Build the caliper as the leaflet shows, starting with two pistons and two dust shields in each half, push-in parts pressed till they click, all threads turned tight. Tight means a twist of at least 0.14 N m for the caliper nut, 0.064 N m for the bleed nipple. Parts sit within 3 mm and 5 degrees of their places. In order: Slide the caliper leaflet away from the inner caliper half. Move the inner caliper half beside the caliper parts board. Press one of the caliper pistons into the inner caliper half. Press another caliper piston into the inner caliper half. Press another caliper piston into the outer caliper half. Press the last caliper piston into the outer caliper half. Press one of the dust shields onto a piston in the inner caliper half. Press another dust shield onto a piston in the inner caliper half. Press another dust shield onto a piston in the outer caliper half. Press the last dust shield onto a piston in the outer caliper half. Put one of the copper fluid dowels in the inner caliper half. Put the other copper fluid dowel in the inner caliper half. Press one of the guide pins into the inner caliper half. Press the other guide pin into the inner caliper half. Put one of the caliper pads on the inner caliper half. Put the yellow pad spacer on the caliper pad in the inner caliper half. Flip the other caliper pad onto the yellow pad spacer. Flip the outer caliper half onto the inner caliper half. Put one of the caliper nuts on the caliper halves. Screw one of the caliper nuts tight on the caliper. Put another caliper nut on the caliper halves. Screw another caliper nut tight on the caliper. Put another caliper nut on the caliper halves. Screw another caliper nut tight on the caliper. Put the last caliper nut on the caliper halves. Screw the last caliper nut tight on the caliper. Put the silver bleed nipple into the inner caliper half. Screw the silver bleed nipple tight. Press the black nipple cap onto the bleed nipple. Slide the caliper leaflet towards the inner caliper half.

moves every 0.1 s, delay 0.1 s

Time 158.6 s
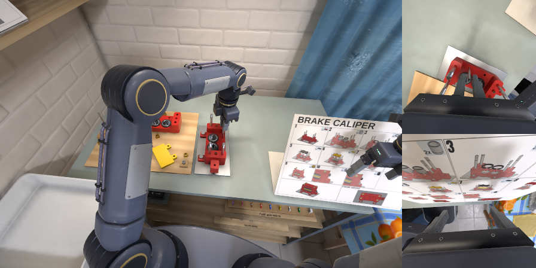C550 R624619308500600500599500489100e574532254 L524628369500600501526500403015e470546314 E512550

L446489508
L442495508500500500511
L441499508
L441500508
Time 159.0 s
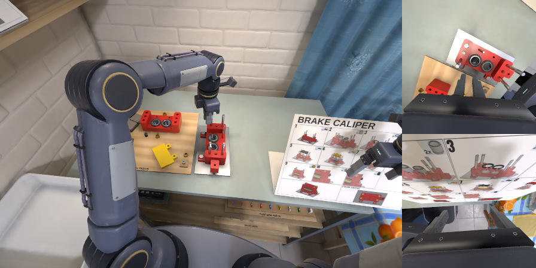C550 R624619308500600500599500489100e574532254 L502624373500600501526500403017e456542311 E512550

L442500508
L442499508
L441499509
L442499508
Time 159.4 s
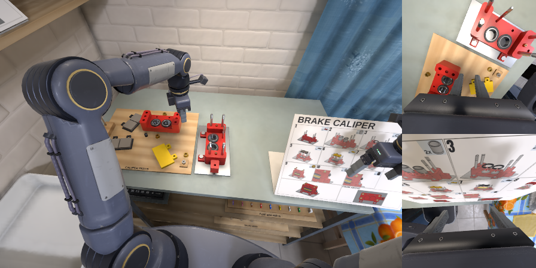C550 R624619308500600500599500489100e574532254 L479624377500600501526500403026e446541309 E512550

L442499508
L442499508
L442499509
L442499509
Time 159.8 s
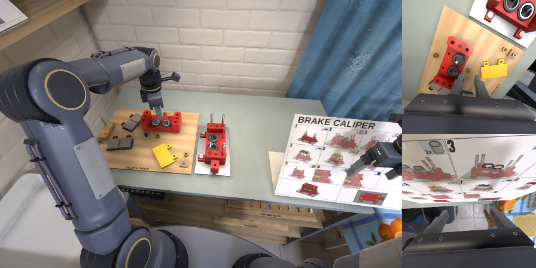C550 R624619308500600500599500489100e574532254 L455624381500600500526500403026e438542308 E512550

L441499509
L441499508
L443499508
L442499508
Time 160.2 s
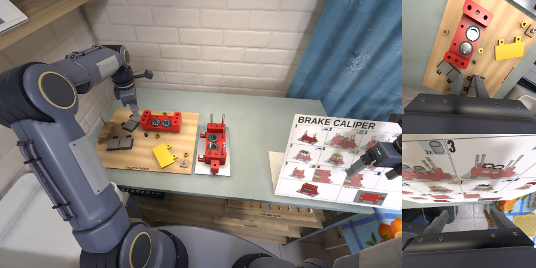C550 R624619308500600500599500489100e574532254 L431624386500600500526500403026e432546310 E512550

L442500508
L442500508
L444500508
L447500508
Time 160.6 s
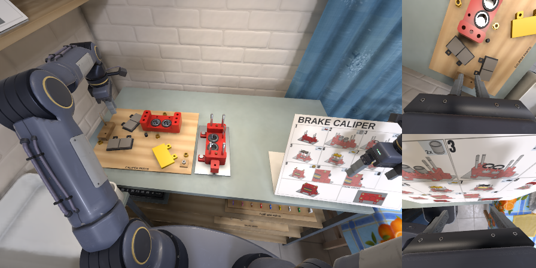C550 R624619308500600500599500489100e575532254 L408624390500600500526500403026e425553316 E512550

L458505506
L475509503
L489507501
hold
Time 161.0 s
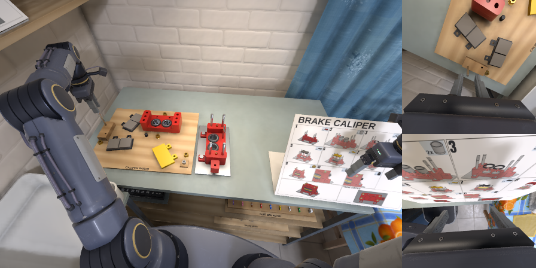C550 R624619308500600500599500489100e575532253 L393627393500600500526500403026e421560320 E512550

hold
hold
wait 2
L502499499
hold
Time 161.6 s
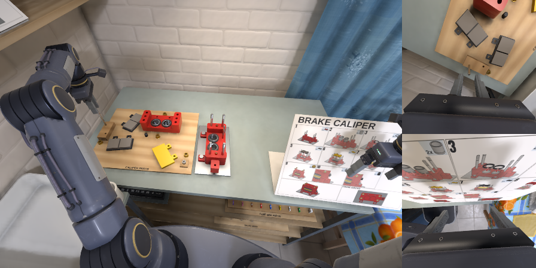C550 R624619308500600500599500489100e575532254 L392627393500600500526500403026e421559320 E512550

hold
hold
L501508499
L500518499499500500500
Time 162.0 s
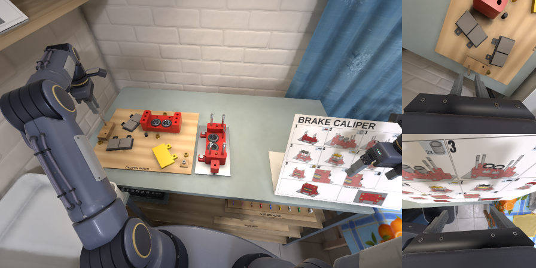C550 R624619308500600500599500489100e575532254 L393628393500600501526501403026e421559320 E512550

L500523499
L500520499
L501512498
hold
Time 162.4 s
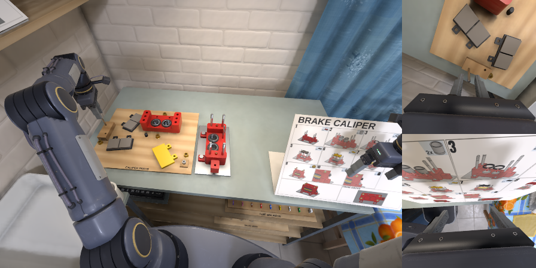C550 R624619308500600500599500489100e575532254 L393637393500600499526499403026e420561322 E512550

hold
L500498500501500500474
hold
L500499499500500500500
hold
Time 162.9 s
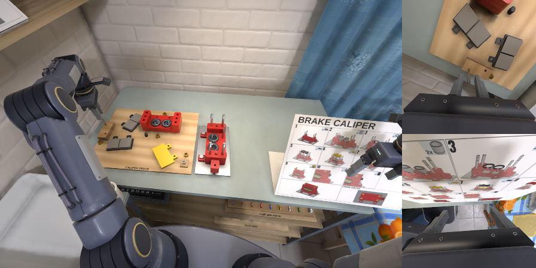C550 R624619308500600500599500489100e575532254 L393636393500600500526500403018e420561321 E512550

hold
hold
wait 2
L500488499
L503477498
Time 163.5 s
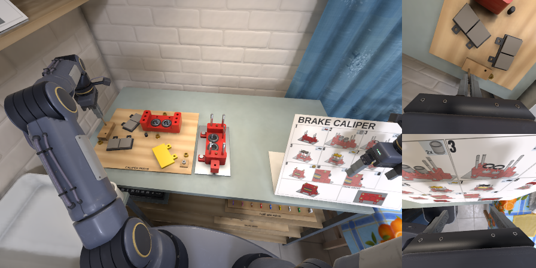C550 R624619308500600500599500489100e575532254 L393636393500600500526500403005e420561321 E512550

L515470495
L529474491
L543483487
L550492485
